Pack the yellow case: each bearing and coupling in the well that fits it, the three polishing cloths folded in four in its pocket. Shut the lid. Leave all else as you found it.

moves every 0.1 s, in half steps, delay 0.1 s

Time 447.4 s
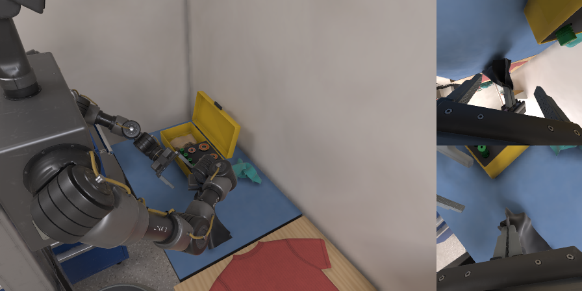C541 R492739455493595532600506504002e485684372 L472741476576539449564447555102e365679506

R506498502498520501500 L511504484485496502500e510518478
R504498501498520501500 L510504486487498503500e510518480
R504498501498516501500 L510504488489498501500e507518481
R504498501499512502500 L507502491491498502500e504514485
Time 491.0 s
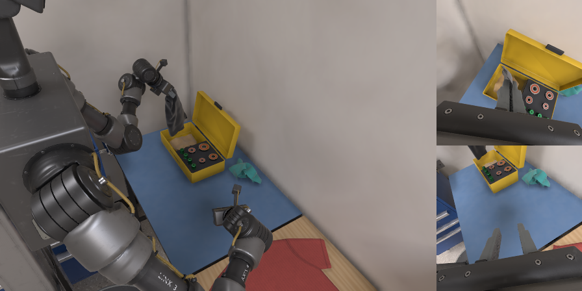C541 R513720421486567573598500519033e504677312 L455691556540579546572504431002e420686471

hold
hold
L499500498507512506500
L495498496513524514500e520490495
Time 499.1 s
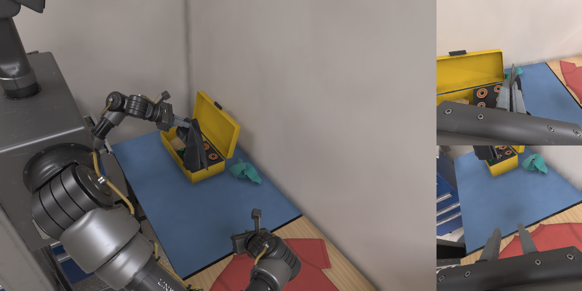C541 R526724399479569569595500530033e508667300 L478690501583551522516517403002e381700465

hold
R501502496 L506502479487502501500e491492531
R504502493 L510506455475502501500e486486558
R505502489500498500500 L513508445470502504500e487482571
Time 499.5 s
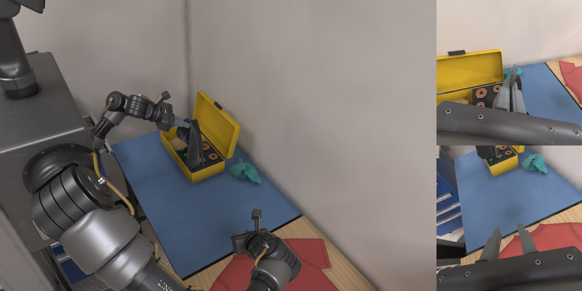C541 R526724399478569569595500530033e508667300 L478690499583551520515514402002e381699467

R505502489 L512510443470504504500e490480566
R508502488 L512510443470504504500e494478560
R505502489498498499500 L512512443470504504500e495478555
R505502489 L511510445470504504500e499480548
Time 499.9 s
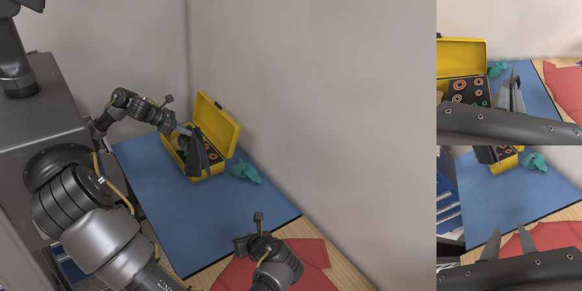C541 R527724397478569569595500531033e509667299 L481692488582556508514494401002e379695479

R505502489 L511508445468504504500e503482540
R507502489500498500500 L512508443468504504500e503484534
R507502489 L512506443470504502500e505486526
R507502489500498500500 L512506443470504502500e508496510
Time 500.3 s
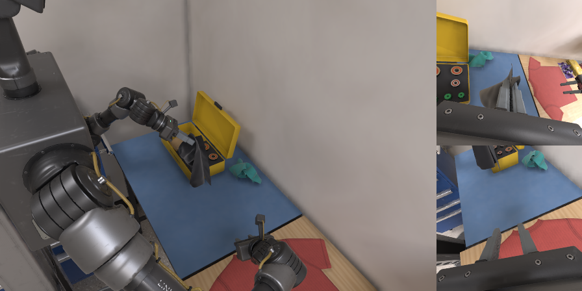C541 R528725394477570568595500532033e509666298 L483694477581558494512473405002e379692487

R505502489 L512506443470504504500
R505500489 L512506443468502504500
R505502489498498499500 L511508445470502502500
R505502489 L512508443470504502500
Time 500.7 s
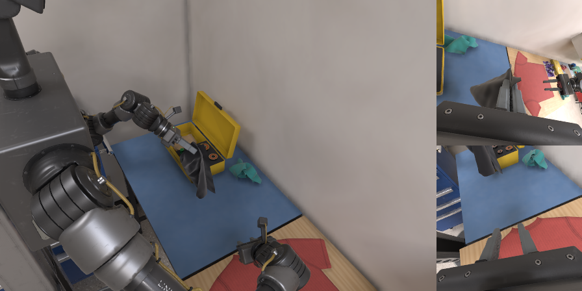C541 R529725392477570568594500533033e509665297 L486695465579557480512453412002e382692488

R507502489500498500500 L512508443470504504500
R505502489 L515510440471504509500
R505502491500498500500 L516516434476506512500
R505502489 L518518426479508517500e541496495
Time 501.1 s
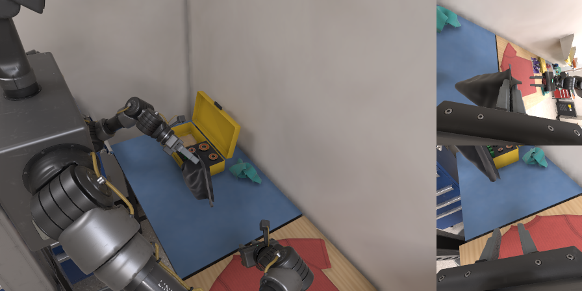C541 R531726390476570567594500534033e510664297 L489697453577554466512436424002e385694482

R507502489 L517522424480508519500e548492501
R505502491 L517522424480508521500e551490502
R504502493500498500500 L516524428482508522500e551488504
R504500493 L516520436485506519500e546488500
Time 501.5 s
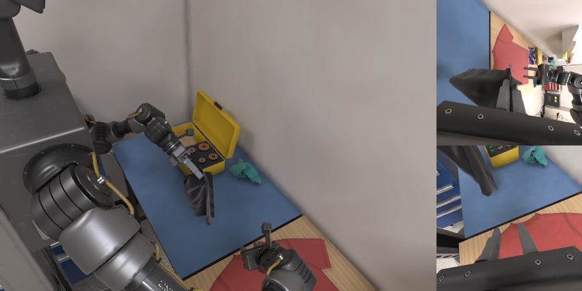C541 R532726388475570567594500535033e510663296 L493702436566558453518427434002e397692481

R504500493498498499500 L514518444485506517500
R502500494 L508514455488504513500
R503500497 L507510467492504508500
R501500498 L503506482
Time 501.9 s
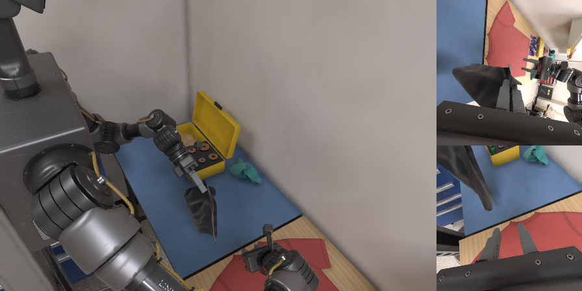C541 R533726387475571566593500536033e511662296 L496705426559560446523423440002e402691479

L502502494498502501500
hold
hold
hold
